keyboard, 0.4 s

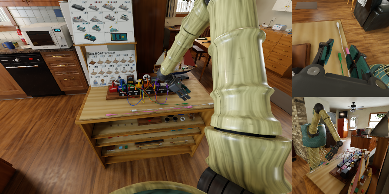R 284 521 657, 74 66 -9, -26 16 -95, 48. Base. Head -29 39. Camera 620, 0 64 77, 100 0 0

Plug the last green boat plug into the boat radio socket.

> a2 f7 s1 k2 q3 l4 x29
